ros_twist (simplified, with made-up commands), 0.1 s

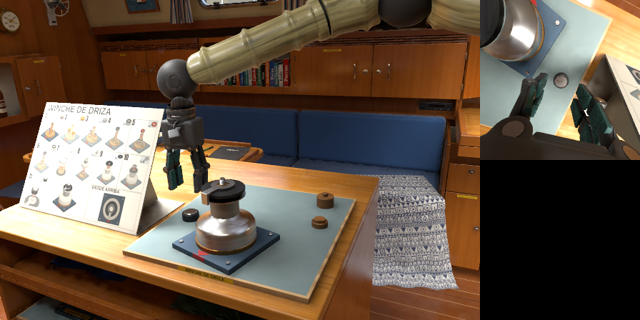R 974 -142 109, -1 1 -100, 99 13 -1, 54. Base. Camera 446 522 435, 48 -82 -32, -87 -49 -5

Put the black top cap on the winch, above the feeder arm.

twist: {linear: {x: 0.009, y: -0.003, z: -0.102}, angular: {x: -0.01, y: 0.01, z: 0.08}}
gripper: {position: 0.054}
cmd_vel: {linear: {x: 0.000, y: 0.000}, angular: {z: 0.00}}
